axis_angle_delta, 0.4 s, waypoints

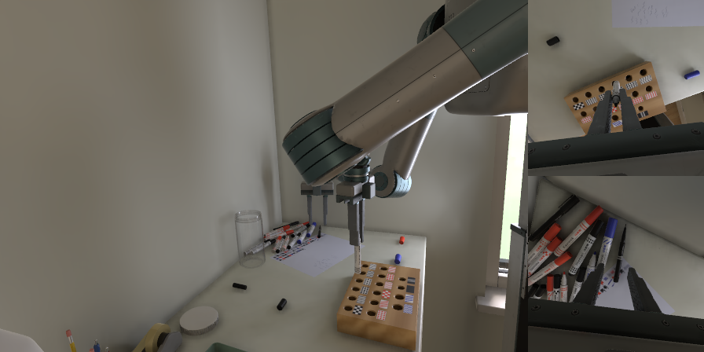R 424 -528 57, 3 1 -100, -100 9 -3, 46. L 341 -86 167, 0 -2 -100, -58 -82 1, 15. Base. Camera 476 742 530, 12 -97 -21, -99 -11 -8

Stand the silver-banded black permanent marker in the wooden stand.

right position: -0.5 -0.6 -0.4; rotation: -0.36 0.93 -0.06 1.7
left position: -0.3 0.4 -0.4; rotation: 0.86 0.45 -0.22 1.0; gripper: 1.0
base: 0.0 0.0 -0.1
